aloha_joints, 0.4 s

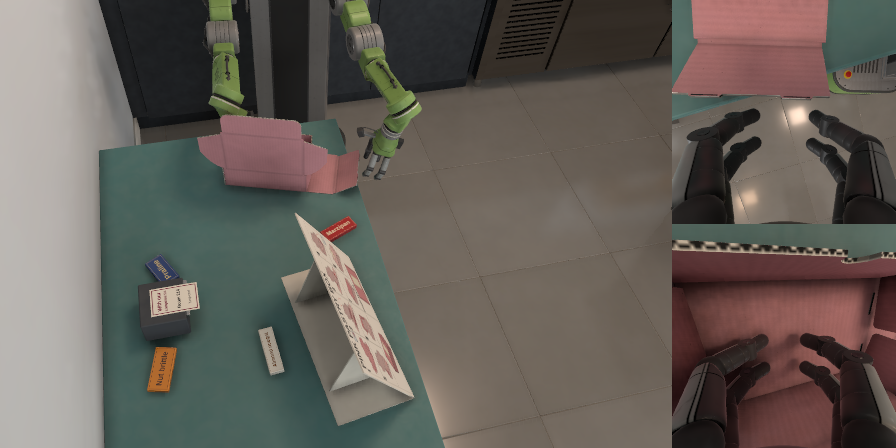R joints -13 7 49 46 58 -120 -32, 556 -15 24, 1 30 -95, 2 95 30, 34, tips 19 -24 146, 18 26 146, -18 26 146, -18 -25 147. L joints 23 3 59 37 63 -133 29, 522 320 21, -1 -26 -97, -100 0 1, 54, tips 19 35 146, 18 -35 147, -18 -35 147, -18 35 146. Torso joints 661. Base. Camera 1804 252 1428, -60 -1 -80, -8 100 4
[0.398, 0.052, 1.029, 0.648, 1.096, -2.314, 0.501, 0.43, 0.019, 0.035, 0.146, 0.018, -0.035, 0.147, -0.018, -0.035, 0.147, -0.018, 0.035, 0.146, -0.222, 0.117, 0.856, 0.809, 1.007, -2.092, -0.560, 0.27, 0.019, -0.024, 0.146, 0.018, 0.026, 0.146, -0.018, 0.026, 0.146, -0.018, -0.025, 0.147, 0.661, 0.000, 0.000, 0.000]

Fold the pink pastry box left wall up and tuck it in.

[0.401, 0.052, 1.055, 0.592, 1.208, -2.325, 0.524, 0.43, 0.019, 0.035, 0.146, 0.018, -0.035, 0.147, -0.018, -0.035, 0.147, -0.018, 0.035, 0.146, -0.219, 0.117, 0.832, 0.810, 1.000, -2.064, -0.585, 0.35, 0.018, -0.035, 0.149, 0.018, 0.025, 0.146, -0.018, 0.026, 0.146, -0.018, -0.032, 0.147, 0.660, 0.000, 0.000, 0.000]
